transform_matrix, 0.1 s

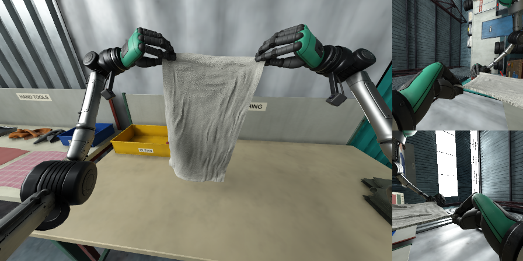R 544 -129 1395, 45 88 -17, -65 45 62, 0, tips 14 39 125, 19 51 126, 4 50 126, -13 47 122, -28 49 109. L 543 121 1398, 44 -88 -16, 66 44 -61, 0, tips 13 -35 126, 17 -51 125, 5 -49 125, -13 -47 121, -28 -49 109. Base. Head 6 24. Camera 123 7 1389, 88 9 -47, 10 -100 -1
right matrix: -0.616 -0.648 0.447 0.544 0.169 0.445 0.879 -0.129 -0.769 0.617 -0.165 1.395; gripper: 0.000; thumb: 0.014 0.039 0.125; index: 0.019 0.051 0.126; middle: 0.004 0.050 0.126; ring: -0.013 0.047 0.122; little: -0.028 0.049 0.109
left matrix: -0.613 0.658 0.438 0.543 -0.160 0.439 -0.884 0.121 -0.774 -0.612 -0.164 1.398; gripper: 0.000; thumb: 0.013 -0.035 0.126; index: 0.017 -0.051 0.125; middle: 0.005 -0.049 0.125; ring: -0.013 -0.047 0.121; little: -0.028 -0.049 0.109
base: 0.000 0.000 0.000
head: 0.098 0.421

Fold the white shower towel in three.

right matrix: -0.619 -0.646 0.447 0.543 0.168 0.447 0.879 -0.127 -0.767 0.619 -0.168 1.395; thumb: 0.018 0.063 0.115; index: 0.019 0.037 0.120; middle: 0.005 0.043 0.123; ring: -0.013 0.048 0.122
left matrix: -0.613 0.658 0.438 0.543 -0.161 0.439 -0.884 0.122 -0.774 -0.612 -0.163 1.399; thumb: 0.017 -0.063 0.116; index: 0.019 -0.037 0.120; middle: 0.005 -0.045 0.123
base: -0.002 0.041 0.000
